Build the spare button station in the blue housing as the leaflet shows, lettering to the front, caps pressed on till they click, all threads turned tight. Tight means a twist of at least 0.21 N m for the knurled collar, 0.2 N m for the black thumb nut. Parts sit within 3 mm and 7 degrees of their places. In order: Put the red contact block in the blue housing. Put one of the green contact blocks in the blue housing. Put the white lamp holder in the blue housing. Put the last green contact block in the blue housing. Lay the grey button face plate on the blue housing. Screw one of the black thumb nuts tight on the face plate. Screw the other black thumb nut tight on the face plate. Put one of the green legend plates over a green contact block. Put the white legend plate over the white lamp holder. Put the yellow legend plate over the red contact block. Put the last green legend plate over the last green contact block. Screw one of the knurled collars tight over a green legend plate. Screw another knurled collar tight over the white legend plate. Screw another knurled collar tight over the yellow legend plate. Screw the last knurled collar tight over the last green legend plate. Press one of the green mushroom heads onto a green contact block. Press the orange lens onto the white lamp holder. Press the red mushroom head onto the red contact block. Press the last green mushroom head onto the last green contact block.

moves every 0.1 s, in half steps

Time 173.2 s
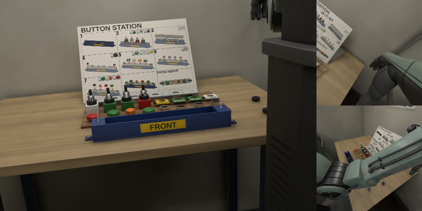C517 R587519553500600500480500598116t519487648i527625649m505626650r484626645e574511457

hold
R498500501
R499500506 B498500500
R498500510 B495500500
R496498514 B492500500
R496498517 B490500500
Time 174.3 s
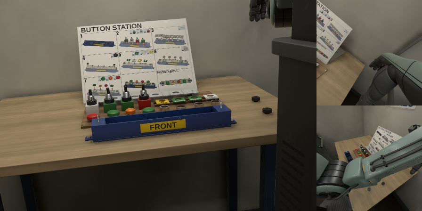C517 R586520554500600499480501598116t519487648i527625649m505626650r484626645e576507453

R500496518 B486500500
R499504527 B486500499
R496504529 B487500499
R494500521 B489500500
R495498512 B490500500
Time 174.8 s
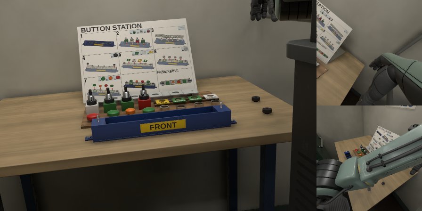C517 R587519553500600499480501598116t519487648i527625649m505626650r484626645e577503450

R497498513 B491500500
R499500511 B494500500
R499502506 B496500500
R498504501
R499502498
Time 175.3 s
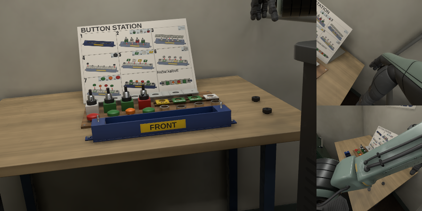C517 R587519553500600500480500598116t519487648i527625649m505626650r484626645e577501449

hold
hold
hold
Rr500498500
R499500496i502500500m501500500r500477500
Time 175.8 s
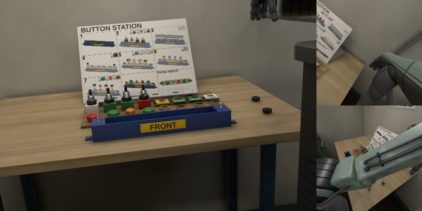C517 R587519553500600500480500598116t519487648i527625649m505626650r484626645e577501449

Ri503500500m502500500r501439484
Rm503500500r502429448
Rr502454439
Rr502487456
Rr501499484
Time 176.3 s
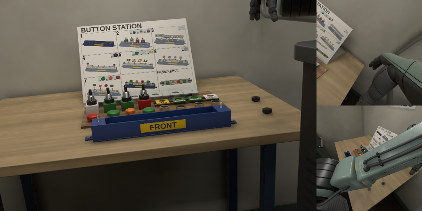C517 R587519553500600500480500598116t519487647i530625649m508626650r486548585e577502448

Rr501500495
R496502495t500502501i500496501m500498500
R480504491t500505501i500492501m500495500r500500499
R459508482t500508501i500490500m500492500
R433518472500502500500t500510501i501490500m500490500
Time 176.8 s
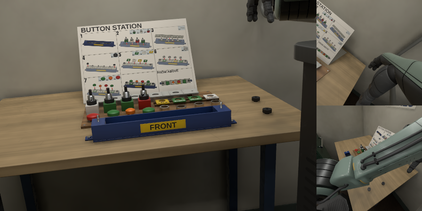C517 R582520551500600500480500598109t519491648i530616650m508621650r487548580e575504447

R417526468t500509501i501491500m500489500
R410530465500502500500t500506500i500490500m500489500
R410530465500502500500t500504498i500490500m500490500
R410532465500502500500t500503498i500489500m500490500
R410530465500502500500t500506500i500489500m500490500
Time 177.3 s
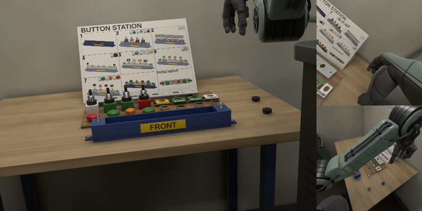C517 R558528542500600500483500598080t520503649i531600650m508603650r487548580e562514437

R410530465498502501500t500509500i500489500m500489500
R410532465498502501500t500511500i500490500m500489500
R410532465500502500500t500511500i500490500m500489500
R410532465500502500500t500511500i500494500m500489500
R410530465t500511500i500494500m500495500
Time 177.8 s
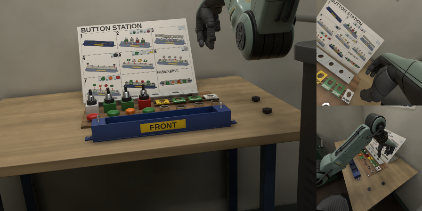C517 R533537533501600500485500599048t520518649i531584650m508586650r487548580e551521426

R410530465500502500500t500511500i500496500m500495500
R410532465t500511500m500496500
R410530465501502502500t500506499i500495499m500495499r500500499
R410532465t499500500i500499500m500499500r500501500
R410530465498502501500t500501500i500501500r500500501
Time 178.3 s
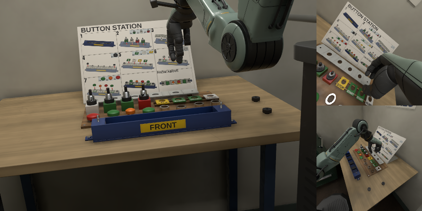C517 R508545523500600500487500599029t520531648i531578650m508579649r487548579e542524418

R411532464498502501500t500506499i500499499m500497499r500500499
R412532466501502502500t501516496i499493498m500493497r500500496
R423530470501502502500t500501500i500501500m500501500r499500500
R438524475500502500500r500500502
R462516485
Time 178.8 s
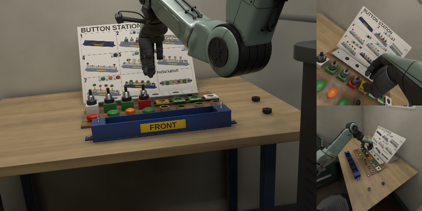C517 R486553515501600500489500599024t520536648i531578649m508578649r486548579e535525413

R482510491t500497501
R495504494
hold
R502500499
hold
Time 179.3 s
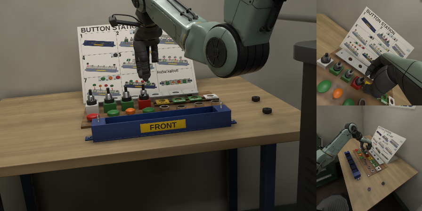C517 R483554514500600500489500599028t519533649i531579649m508580649r487549580e534525413

R500502500
R495514504
R494528508
R490540510
R490546510t500503500m500499500
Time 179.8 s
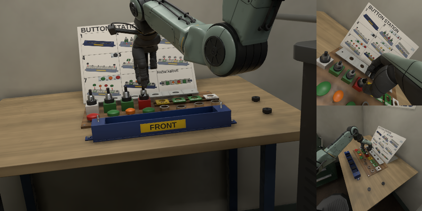C517 R481561516500600500489500599028t520533649i531579649m508580649r487549580e534524413

R494542505t500506500i500497500m500496500
R499534498
R500518497t500505500i500496500m500496500
R500506497t500505500i500496500m500496500
Rm500496500
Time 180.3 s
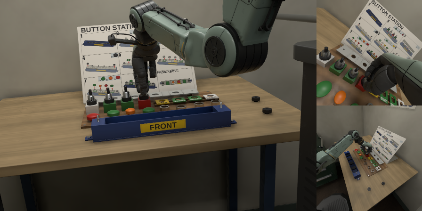C517 R481567517500600500489500599016t520540649i531574650m508574650r487549580e534525413

Rt500499500i500496500m500501500
Rt500504499i500499500m500499500
Rt501512496i499497499m500495498r500500497
Rt501515495i499496498m500493497r500500496
Ri499495498
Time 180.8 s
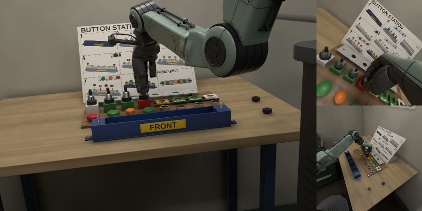C517 R481567517500600500489500599013t520542648i531574650m508574650r487549577e534525413

Rt501512496i499494498r500500497
R502500496r500500497
Rr500500497
Rr500500497
Rr500501497
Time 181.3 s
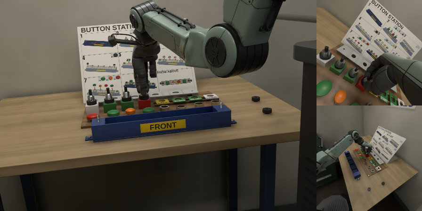C517 R481567517500600500489500599013t520542648i531574649m508574649r487549572e534525413

hold
R501490494r500501497
R504474489
R513460469
R527458439500498500500r500502498
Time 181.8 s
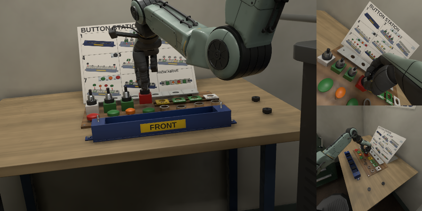C517 R483561512500600500489500599013t520542648i531574649m508574649r487550569e535526411

R538466414500496500500t501514496i499493498m499492497
R542478403t501516495i499492498
R544488402499498498500t501518494i499491497m499491496
R544494402499498498500
R543498400497496500500
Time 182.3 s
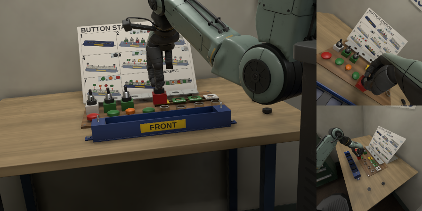C517 R495556487500600501486499599012t520543648i531573649m507574649r487552567e547533391

R543498400
R538498414499498498500
R529502435
R519504456
R509506477
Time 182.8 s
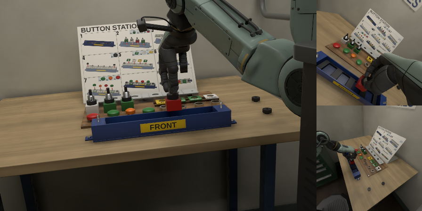C517 R503555469500600501485499599012t520543648i531572649m507574649r487552567e558534374

R504504489
hold
hold
hold
R501500494501494502500
R501502492504490502500
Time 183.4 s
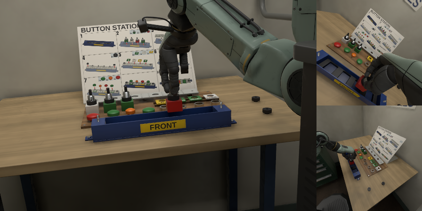C517 R504555469500600500483500599012t520543648i531572649m507574649r487552567e559534373

R501518492504492502500
R501534494501496502500
R500534497500498500500
R499526498
R499518498
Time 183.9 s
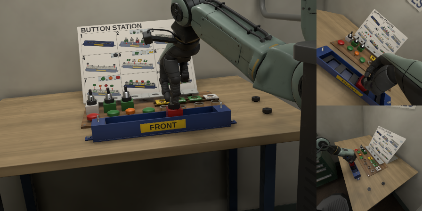C517 R504562468499600502479498598012t520543648i531572649m507574649r487552567e562534369

R500512497
hold
hold
hold
R500502497
R500504497501500502500
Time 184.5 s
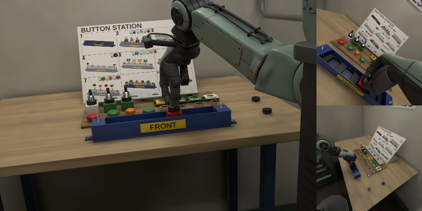C517 R504564468499600502479498598012t520543648i531572649m507574649r487552567e562534369

R500508497
R500510497
R500510497
R500512497
R500512497
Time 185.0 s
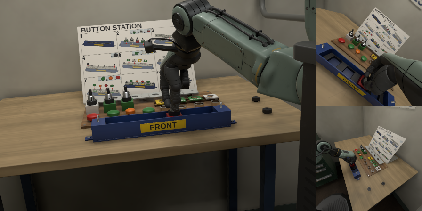C517 R504566468499600502479498598012t520543648i531572649m507574649r487552567e563533368

R500512497
R500512497
R500512497
R500508497
R500506497
hold
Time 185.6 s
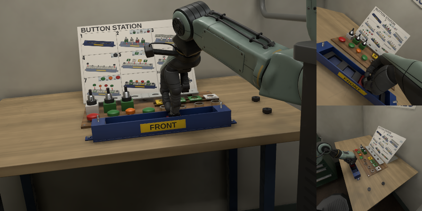C517 R504568468499600503479497598012t520543648i531572649m507574649r487552567e563533367

hold
R500504497t500508498i499496499m500495499
R500500497t500501500i500499500m500499500
Rt500499500i500501500m500501500
hold
Rt500500499i500501500m500501500
Rt500499500i500501500m500501500
Rt500497500i500503500m500503500
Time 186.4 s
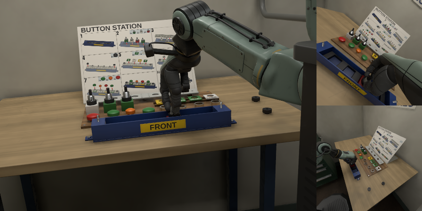C517 R504568468499600502479497598017t520540648i532575649m507576650r487552567e563533367

Rt500497500i500504499m500504499
R500490497t500498500i500502500
R500470497t500497500m501500500r500498505
R488458510t500495501i499502501m501501501r500496508
R467458529500502500500m500500501r500498509
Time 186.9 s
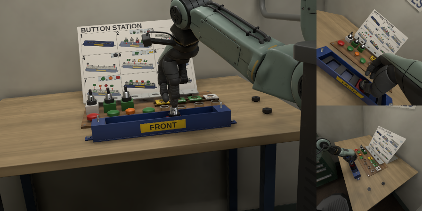C517 R502561470499600503479497598026t520535649i531579650m508579650r487549573e562534370

R444470548499502498500t500497500r500499507
R428482564497502500500
R423490571499502498500r500500502
R423494571500504500500r500500501
R422494569r500500501
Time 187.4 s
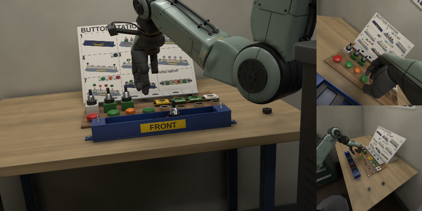C517 R481557488499600501482499598028t519533648i531580650m508579650r487548579e545532392

R423496571500502500500
R423496571500502500500
R422498569
R428498564501502502500
R438500556501504502500
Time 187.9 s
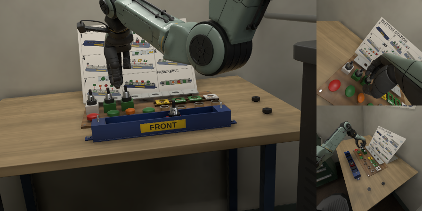C517 R460556507500600499484501599028t519533648i531580650m508579650r487548580e526523412

R456502541
R478504521
R492504506
hold
hold
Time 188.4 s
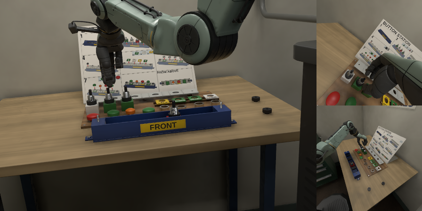C517 R455557512500600500485500599028t519533648i531580650m508579650r487548580e521519417

hold
R500502497
R497512503
R492524506
R491532508
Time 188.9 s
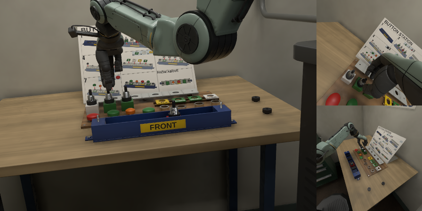C517 R454560513500600500485500599028t519533648i531580650m508579650r487548580e520518418

R492538506t500501500i500499500m501498500
R497534503t500504500i500495500m501495500
R500526497m500495500
R502514496t500504500i500495500m500495500
Rt500503500i500495500m500495500
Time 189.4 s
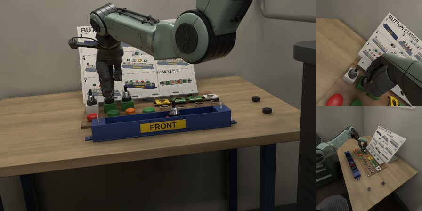C517 R453567514499600500485500599018t520537648i531574650m508573650r487548580e520518418

Rt500503500i500495500m500495500
Rt500499500i500495500m500499500
R500502497t500501500i500499500m500498499
Rt501508498i499497499m500496498r500500499
R500498497t501515496i499496498m499493497r500500496
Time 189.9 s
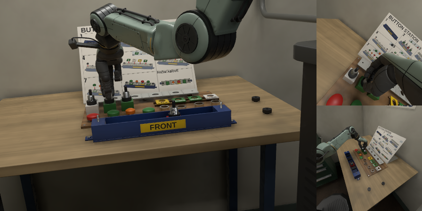C517 R453567514499600500485500599014t520537649i531570650m508571650r487548579e520518418

R502482493i499495498
R504462486i499494498m499493497r500500496
R511452457r500500497
R520452427t501514496i499493498m500492497r500500497
R528464408t501516496r500501497
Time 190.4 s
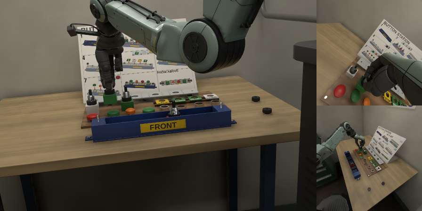C517 R456557503499600501485499599013t520539648i531570650m508570650r487549573e523522412

R529478399499502498500t501518494i498492497m500491496r500501497
R527490398t501518494i498491497m500490496r500501497
R527494398r500501497
R529498396
R527502398r500501498
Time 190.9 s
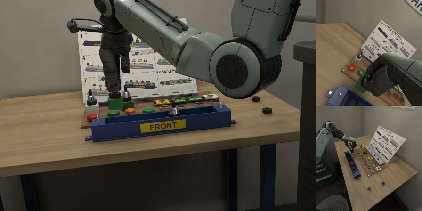C517 R465554475499600501486499599012t520539648i531570650m509571650r487550568e535530395

R524514413
R519526435
R509538464
R503542487
R500532497
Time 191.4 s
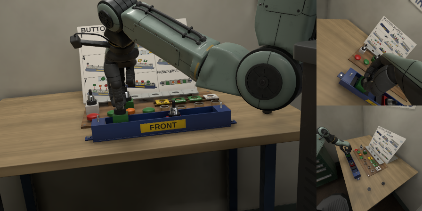C517 R468562464500600500486500599012t520539648i531570650m509571650r487551567e544533385

R500518497
hold
hold
hold
hold
R500502497503500500500
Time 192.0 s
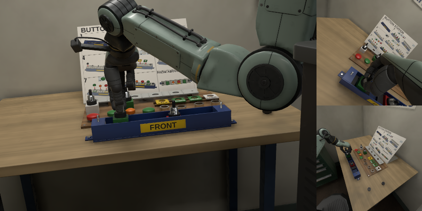C517 R468563464500600500486500599012t520539648i531570650m509571650r487551567e544533385

R501504494507498502500
R501506494507496502500
R502510496
R500512497
R499512498
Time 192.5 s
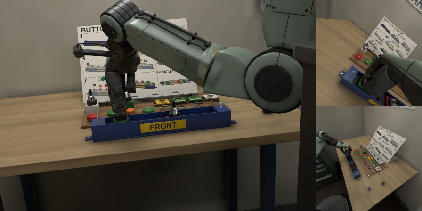C517 R468565464499600504484496599012t520539648i531570650m509571650r487551567e547533383

R500512497
R502512496
R500510497
R500510497
R500510497
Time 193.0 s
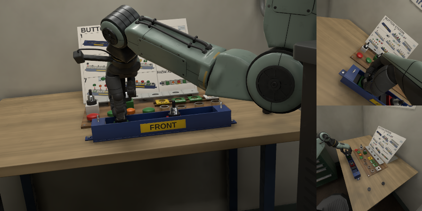C517 R468568464499600504484496599012t520539648i531570650m509571650r487551567e547533383

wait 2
Rt501513496i499493498m499492497r500501500
R500500497t500504499i500498499m500497499r500501500
Rt500499500i500501500m500501500r500499500
Rr500499500
Ri499501500m500501500
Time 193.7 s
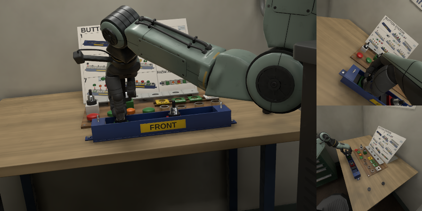C517 R468568464499600504484496599016t520538648i531572650m509573651r487551567e547533383

Rt500499500m500501500
Rt500497500i500503500m500503500
Rt500494500i500507499m500507499r500499503
R500500497t500496500r500499506
R500486497t500499500i500504500m500503500r500498509
R502468499t500501500i500501501r500499507
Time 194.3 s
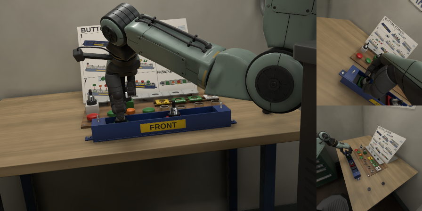C517 R468566464499600504484496599028t520533648i531579650m509579650r487549575e547533383

R495452507m500499500r500499505
R490446519499500498500t500499500i500501500m500501500r500500503
R476456543
R462470567
R454484579497502500500
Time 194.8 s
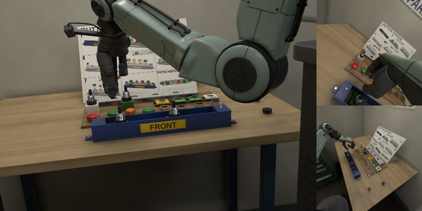C517 R461555475499600502484498599029t520532648i531580650m509580650r487548579e537531392

R453496582
R453502582
R455504581500500500500
R455504581
R457506580500502500500
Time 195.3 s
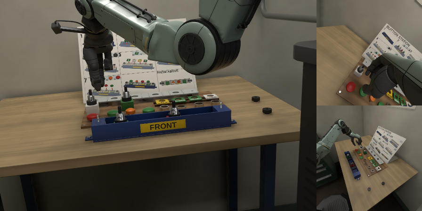C517 R448555498500600500485500599029t520532648i531580650m509580650r487548579e520522409

R462508570
R469508554
R481506531
R491504515
hold
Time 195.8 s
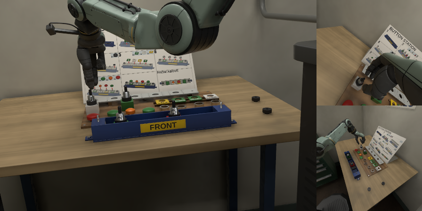C517 R441557510500600500486500599029t520532648i531580650m509580650r487548579e512513419

R500502497
hold
hold
R496512501
R492524506
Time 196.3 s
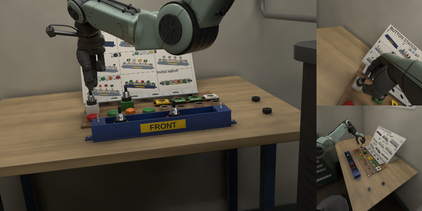C517 R441559510500600500486500599029t520532648i531580650m509580650r487548579e512513419

R491534508
R492538506t500501500i500498500m499497500
R497536503t500505500i500495500m499494500
R499526498i500495500m500494500
R500514497t500504500i500495500m500494500
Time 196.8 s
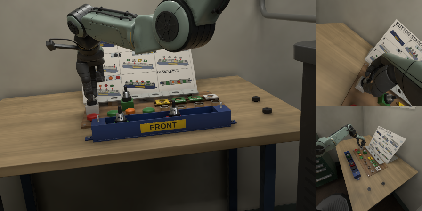C517 R439567512500600500486500599020t520536649i531575650m508574650r487548579e511512420

Rt500503500i500495500m500494500
Rt500504500i500495500m500494500
Rt500499500i500495500m500500499
Ri500495500
Rt500503500i500499500m500497499
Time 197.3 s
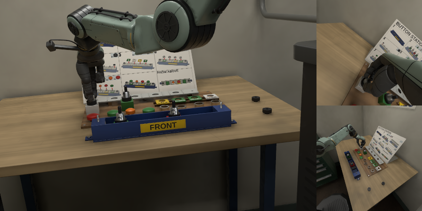C517 R439567512500600500486500599016t520536649i531569651m508572650r487548579e511512420

R502498496t500510498i499498499m500493499r500500499
R508484491t501512497i499497498m500493498r500500496
R514468483t501513496i499495498m500493497
R532464466t501514496i499494498m499492496r500500496
R549468449t501515496m499491496r500500497
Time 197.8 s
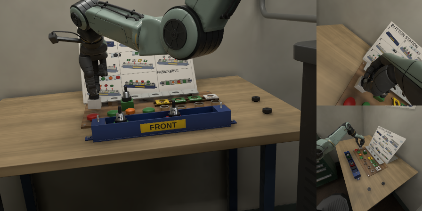C517 R444561507500600501486499599013t520538649i531569650m508570650r487549574e514516417

R560476438t501517495i498493498m499490496r500500497
R568482429t501519494i498492497m499490495r500501497
R573488425t501519494m499489495r500501497
R573490425m500489495r500501497
R573490425r500501497
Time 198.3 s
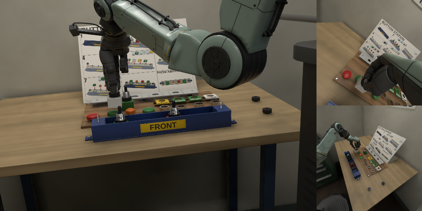C517 R463556488499600501486499599012t520539649i531568650m508570650r487550569e530527402

R574492424
R574494424
R574494424r499501499
R565504431
R552520444
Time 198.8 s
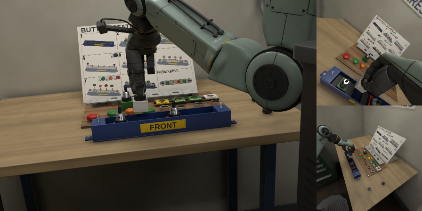C517 R483555470499600501486499599012t520539649i531568650m508570650r486551567e548533385

R533534465
R513542484
R502536496
R499522498
R500510497
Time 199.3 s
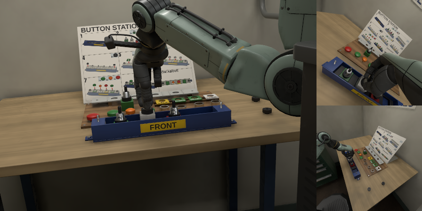C517 R486563467500600500486500599012t520539649i531568650m508570650r486551567e554534379

hold
hold
hold
R500502497
R501504494504498499500
R501506494507498499500
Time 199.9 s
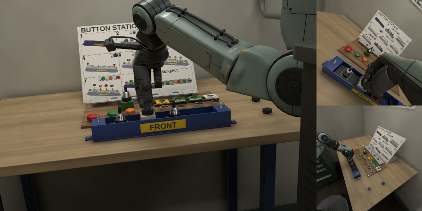C517 R486564467501600502485498599012t520539649i531568650m508570650r486551567e555534378

R501508494
R500510497
R500512497
R500512497
R500512497
